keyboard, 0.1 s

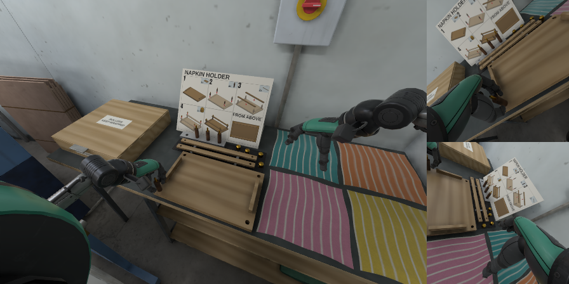R 249 357 337, 1 100 0, -47 0 88, 96, tips 15 -12 123, 21 106 124, 4 106 125, -13 107 122, -28 104 102. L -206 493 332, 4 100 0, -38 1 -93, 22, tips 15 -29 124, 24 -66 126, 7 -66 126, -10 -41 64, -21 -38 58. Base. Head 22 38. Camera 548, -2 67 74, 100 3 0

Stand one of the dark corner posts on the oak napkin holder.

L> r4
